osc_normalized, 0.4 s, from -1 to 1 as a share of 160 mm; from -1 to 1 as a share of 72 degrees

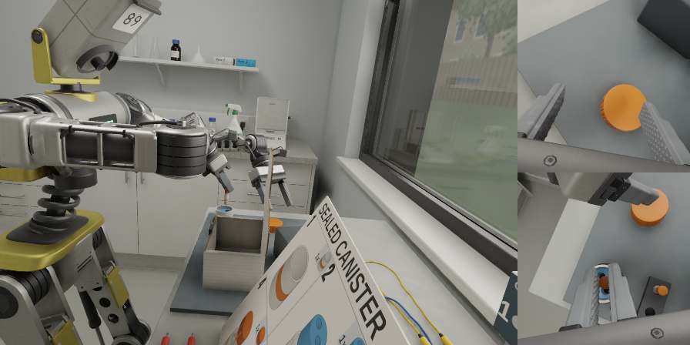R 386 155 127, 45 32 -83, 57 -82 -1, 11. L 541 182 77, 43 -47 -77, -70 -71 4, 78. Base. Camera 497 -713 424, -3 96 -27, 100 5 8

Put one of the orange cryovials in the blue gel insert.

[0.014, 0.075, -0.139, 0.000, -0.004, 0.082, 0.87, 0.000, 0.000, 0.000, 0.000, 0.000, 0.000, -0.42, 0.000, 0.000, 0.000]
